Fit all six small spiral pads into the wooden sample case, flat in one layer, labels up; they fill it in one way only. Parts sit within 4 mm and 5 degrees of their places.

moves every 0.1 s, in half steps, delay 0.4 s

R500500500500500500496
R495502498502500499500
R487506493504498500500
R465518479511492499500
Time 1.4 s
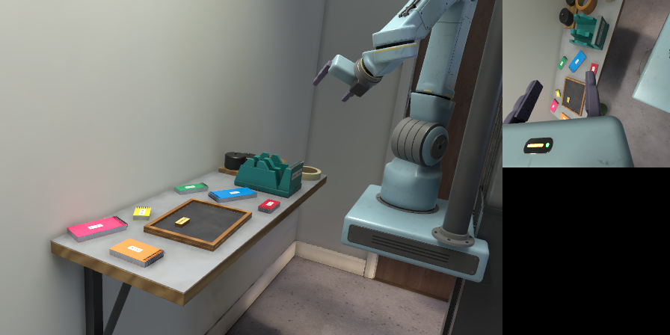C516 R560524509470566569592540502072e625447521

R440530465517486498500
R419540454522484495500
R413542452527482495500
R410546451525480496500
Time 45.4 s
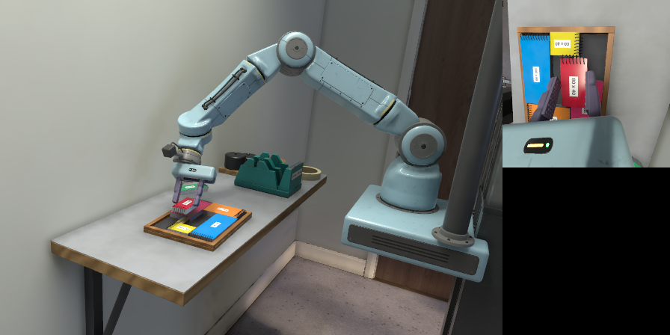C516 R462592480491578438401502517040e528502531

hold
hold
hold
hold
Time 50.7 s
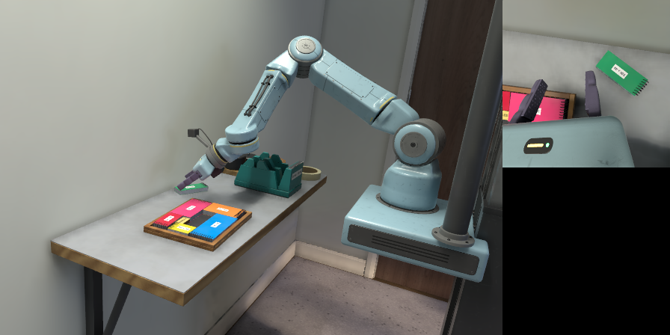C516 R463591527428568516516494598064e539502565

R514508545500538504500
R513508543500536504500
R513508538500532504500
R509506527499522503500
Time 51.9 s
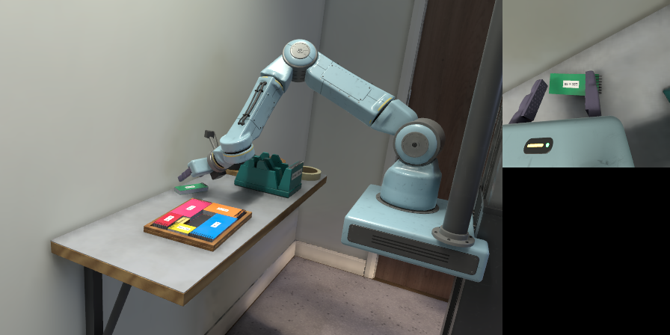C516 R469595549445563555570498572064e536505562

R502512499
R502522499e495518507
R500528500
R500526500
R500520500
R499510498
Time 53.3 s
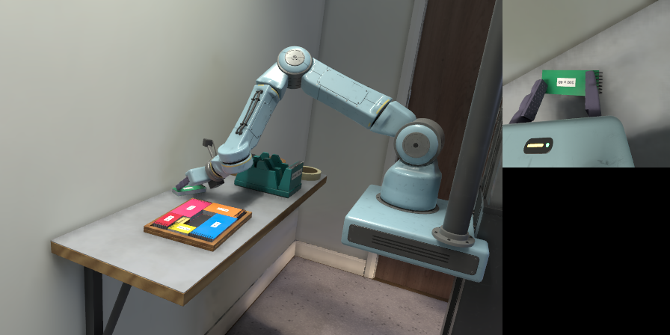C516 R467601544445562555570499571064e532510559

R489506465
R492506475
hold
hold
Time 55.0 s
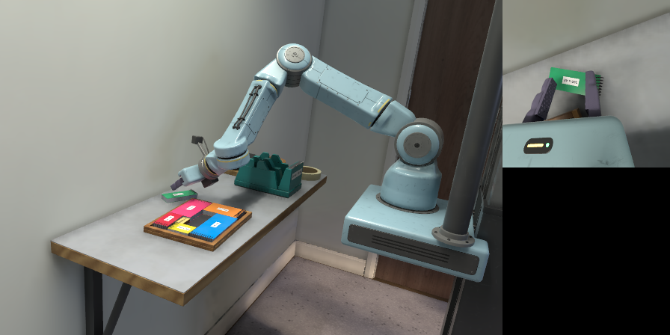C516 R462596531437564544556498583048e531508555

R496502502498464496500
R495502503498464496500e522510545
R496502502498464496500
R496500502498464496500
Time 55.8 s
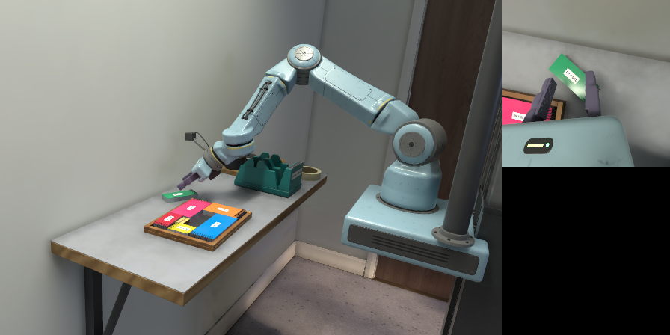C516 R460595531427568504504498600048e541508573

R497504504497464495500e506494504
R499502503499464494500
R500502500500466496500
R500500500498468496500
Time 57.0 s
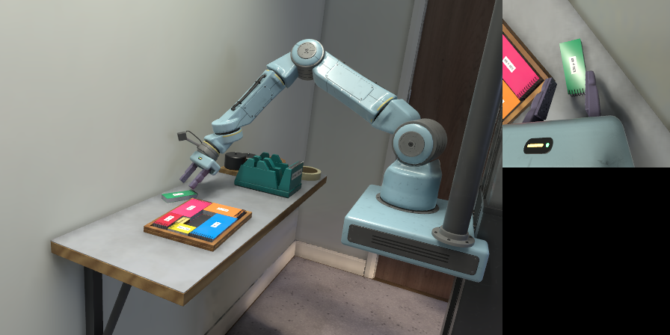C516 R459595532444572459442501582048e544503573

hold
R499510498
R498520496
R498526496
R502526499
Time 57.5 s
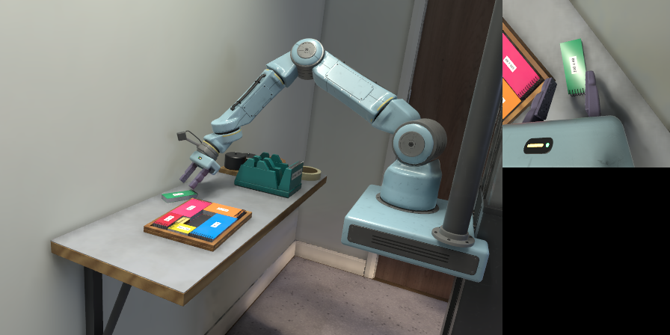C516 R459595532444572458442502581048e544503573

R500518500
R500510500
R499504498500498500500
hold
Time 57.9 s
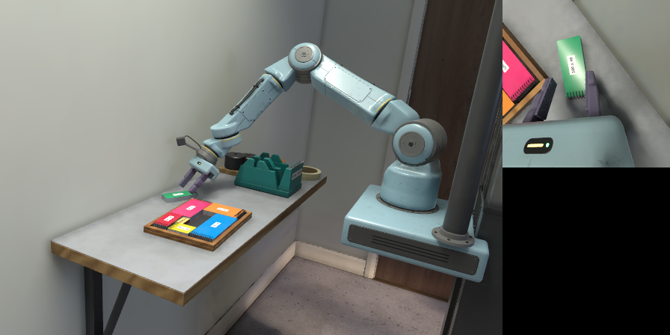C516 R459599531445572458442502581048e543506574

R500500500
hold
R500500500500500500477
R500500500
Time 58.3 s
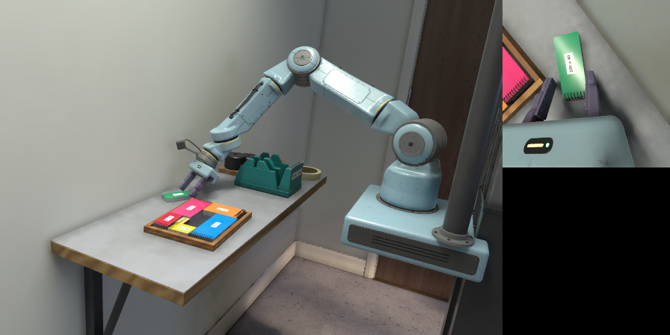C516 R459601531445572458441502581048e542509575

hold
hold
hold
hold
hold
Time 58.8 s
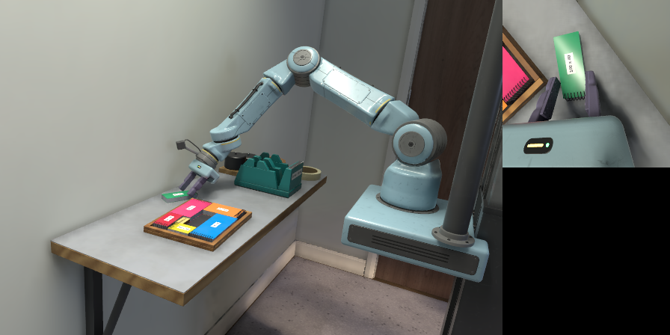C516 R459601531445572458441502581039e542509575

hold
R500494500
R501486497
R505470484500496500500
R512456467500488500500
R521456445500480500500
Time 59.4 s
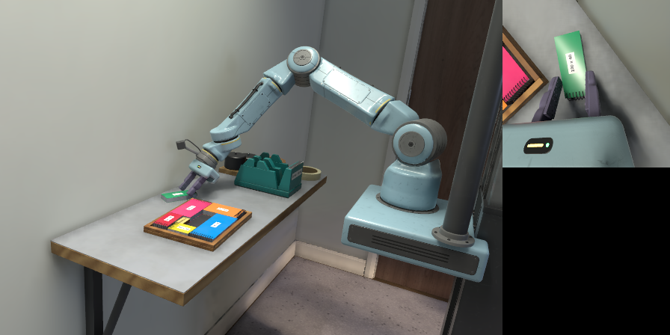C516 R459601531445572458441502581038e542509575

R527466424500472500500
R531480410500468500500
R532492408500468500500
R536500406500466500500
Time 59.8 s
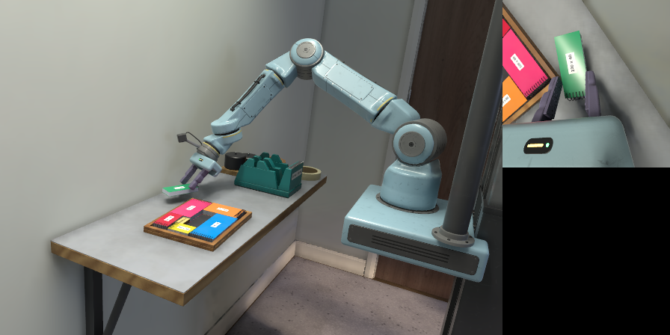C516 R460594526447572455436502577038e543503572

R534502407498466501500
R532508412498468501500e477502458
R529514420500472500500
R521510445500480500500
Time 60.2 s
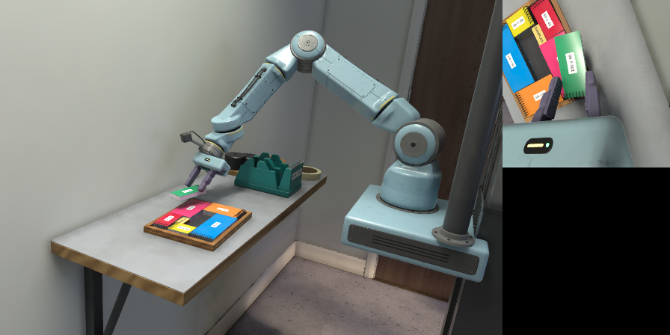C516 R468590507459572444420502560038e541498564

R512506474499490498500
R504504491499496498500
R502502495500498500500
hold
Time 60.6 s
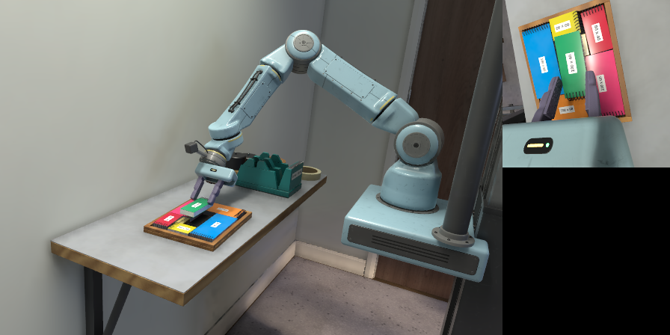C516 R474592489472571436409501541038e537498556

R500500500
hold
hold
hold
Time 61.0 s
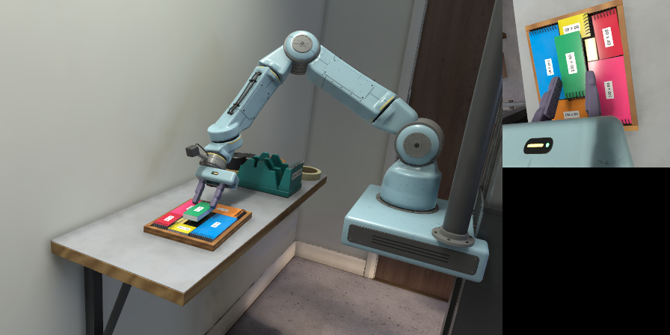C516 R475593486475571435407502538038e535499553

R500504500500502500500
R500508500502502499500
R501518502
R500524500
R500520500
R500510500
R500506500
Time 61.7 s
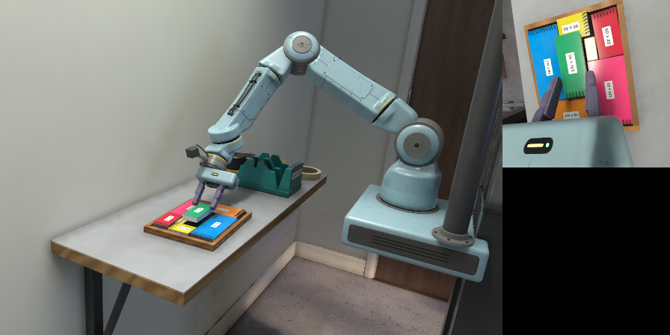C516 R475594487474572435408502538038e535500553

hold
hold
hold
R500500500500500500510
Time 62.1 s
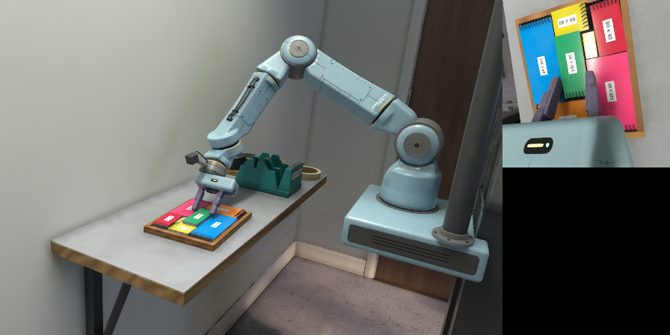C516 R475598487474572435408502538038e533503554

R502500499500500500507
hold
R500500500
hold
hold
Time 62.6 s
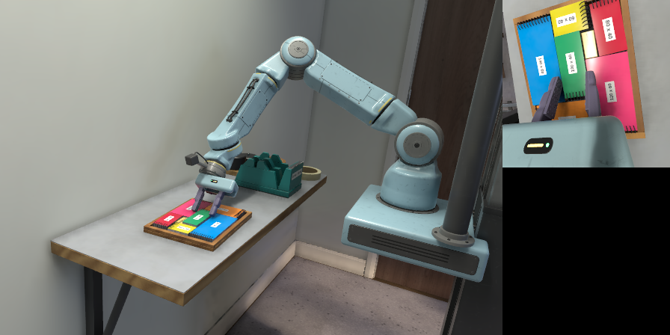C516 R475598487474572435408502539039e533503554

hold
R500488500
R498478501
R500476500
R505478502500502500527
R520456504
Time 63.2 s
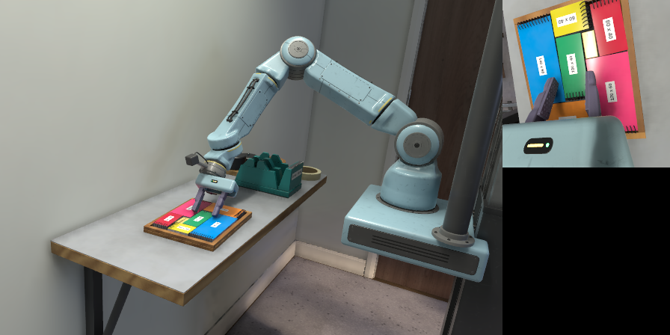C516 R475598486474572435408502539045e533503554

R536432509
R553418512
R565414514
R570418514
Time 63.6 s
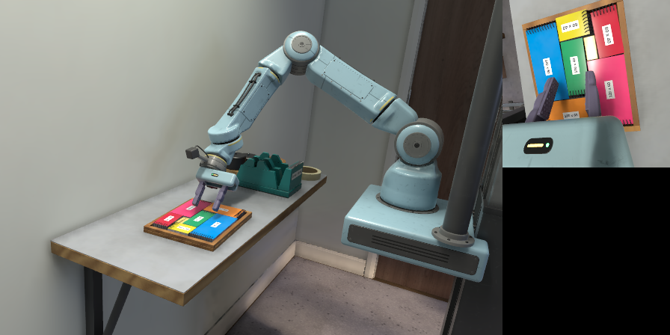C516 R476593487474572436408502539046e535499553

R564428512
R547452508
R525476505
R510492502
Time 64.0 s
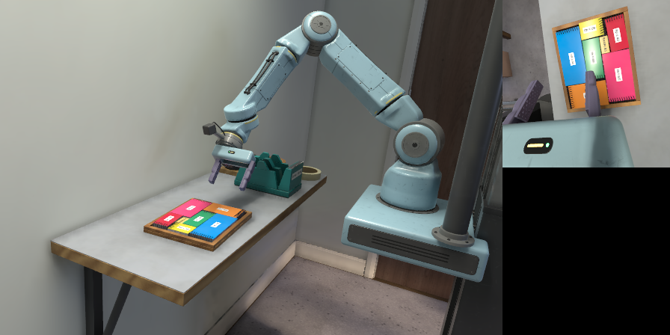C516 R486577489474572436408501539072e548483555

hold
hold
hold
hold
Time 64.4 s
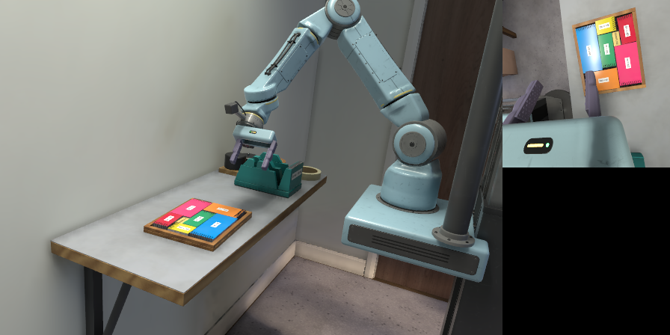C516 R497566491474572436408501539072e560472555

hold
hold
hold
hold
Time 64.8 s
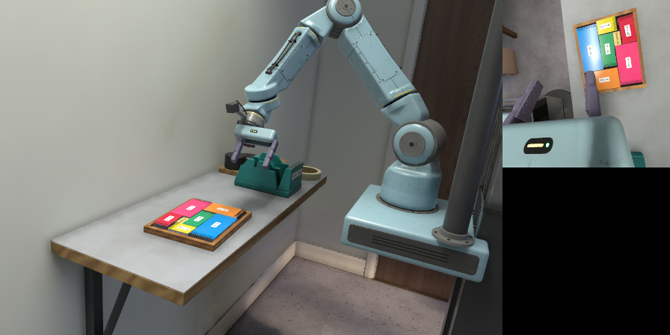C516 R497565491474572436408502539072e560472555

hold
hold
hold
hold
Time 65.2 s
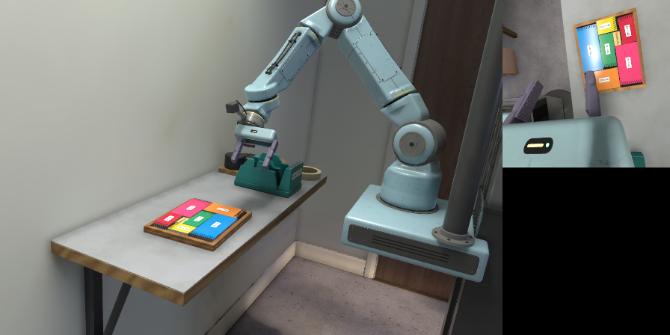C516 R497565491474572436408502539072e560472555

done
